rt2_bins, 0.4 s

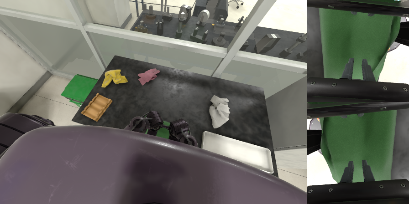R 274 -56 850, -1 0 -100, 100 -6 -1, 20. L 280 57 851, -1 0 -100, -100 5 1, 20. Base. Head 15 62. Camera 115 17 1558, 45 12 -88, 26 -97 0

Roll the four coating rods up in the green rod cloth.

0 149 129 120 128 128 128 208 149 127 120 128 128 128 210 128 128 128 128 128
